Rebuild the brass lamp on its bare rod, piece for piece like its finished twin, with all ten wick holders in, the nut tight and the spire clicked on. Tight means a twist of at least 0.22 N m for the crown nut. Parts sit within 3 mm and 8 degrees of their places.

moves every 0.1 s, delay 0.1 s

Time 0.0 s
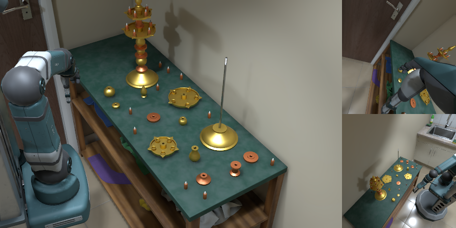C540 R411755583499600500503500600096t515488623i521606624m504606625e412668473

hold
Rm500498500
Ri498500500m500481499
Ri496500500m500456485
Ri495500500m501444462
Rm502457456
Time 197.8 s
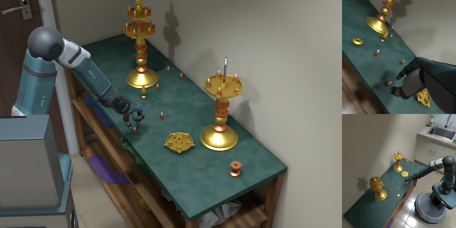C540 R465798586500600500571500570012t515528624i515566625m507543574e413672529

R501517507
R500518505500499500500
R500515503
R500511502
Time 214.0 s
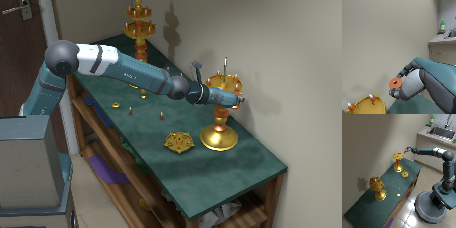C540 R555735554549553569581500442018t515523625i516568626m506545563e427675515

R494449527500495499500
R493451529500495500500
R492454532500494500500
R492458535500494500500
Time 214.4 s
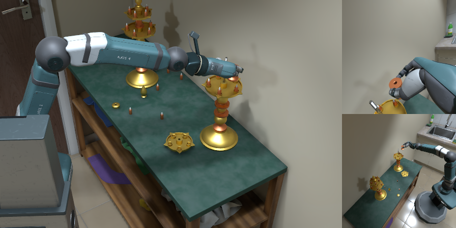C540 R553714565544553572585500447018t515523625i516568626m506545563e421673516

R492467534501494500500
R493478530501495500500
R494490523500496500500
R496501515500497500500
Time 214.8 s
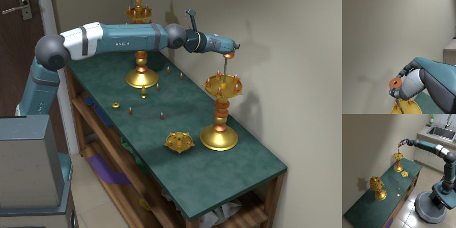C540 R550702577539553575588500453018t515523625i516568626m506545563e420673518

R497506508
R498505504
hold
R500500501
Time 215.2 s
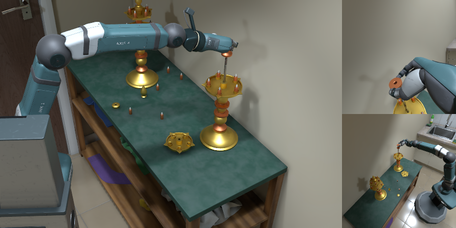C540 R549704581537553576590500456018t515523625i516568626m506545563e421673519

hold
hold
R499499500
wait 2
R500501500
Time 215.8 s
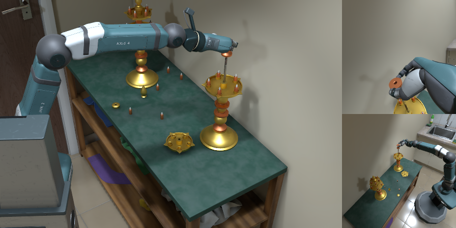C540 R549704582537553576590500456018t515523625i516568626m506545563e421673519

R500502500
R500504499
R499504499
R499504499
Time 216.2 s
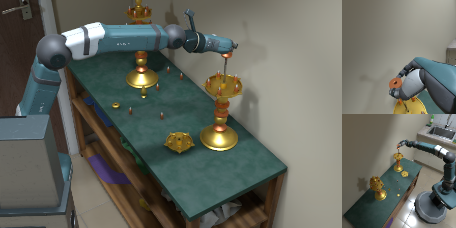C540 R549705581537553576590500456018t515523625i516568626m506545563e421673520

R499504500
R500504500
R500504500
R500504500
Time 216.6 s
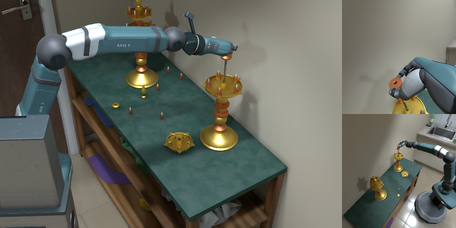C540 R549707581537553576590500456018t515523625i516568626m506545563e421673520

R500505500
R499505500
R499505500
R500503500
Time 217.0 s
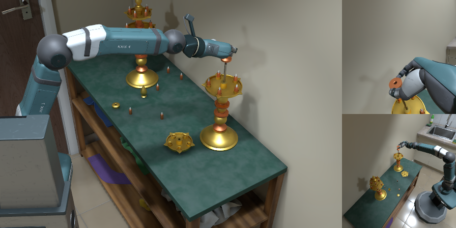C540 R549710581537553576590500456018t515523625i516568626m506545563e421673520

R500501500
hold
hold
hold
R500508500
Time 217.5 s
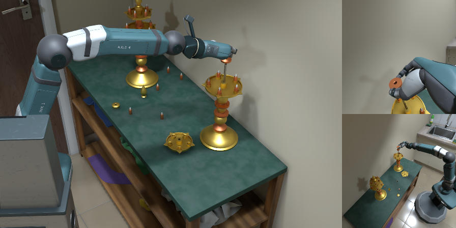C540 R549710581537553576590500456018t515523625i516568626m506545563e421673520

R500517500t505525493
R500529500
R500536500
R499539500
